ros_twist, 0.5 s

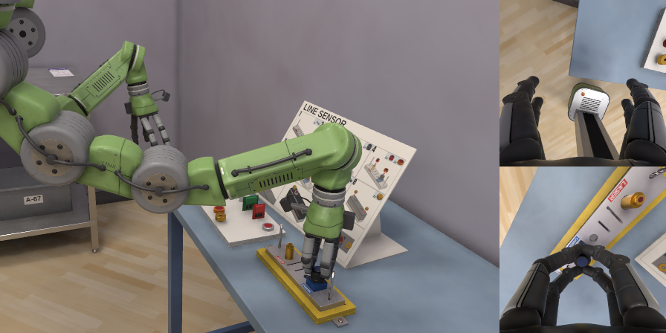R 642 -314 65, 0 0 -100, 65 76 0, 0, tips 19 -6 145, 18 4 146, -18 5 145, -18 -5 145. L 406 337 107, 19 -10 -98, 28 -95 15, 126, tips 18 74 147, 18 -74 147, -18 -74 147, -18 74 147. Base. Camera 231 -1022 598, 31 87 -38, 95 -31 6

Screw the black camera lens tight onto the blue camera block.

right_twist: {linear: {x: 0.000, y: -0.001, z: -0.001}, angular: {x: -0.01, y: 0.01, z: -2.06}}
right_gripper: {position: 0.000}
right_thumb: {thumb_x: 0.000, thumb_y: 0.000, thumb_z: 0.000}
right_index: {index_x: 0.000, index_y: 0.000, index_z: 0.000}
right_middle: {middle_x: 0.000, middle_y: 0.000, middle_z: 0.000}
right_ring: {ring_x: 0.000, ring_y: 0.000, ring_z: 0.000}
left_twist: {linear: {x: 0.000, y: 0.000, z: 0.000}, angular: {x: 0.00, y: 0.00, z: 0.00}}
left_gripper: {position: 0.126}
left_thumb: {thumb_x: 0.000, thumb_y: 0.000, thumb_z: 0.000}
left_index: {index_x: 0.000, index_y: 0.000, index_z: 0.000}
left_middle: {middle_x: 0.000, middle_y: 0.000, middle_z: 0.000}
left_ring: {ring_x: 0.000, ring_y: 0.000, ring_z: 0.000}
cmd_vel: {linear: {x: 0.000, y: 0.000}, angular: {z: 0.000}}
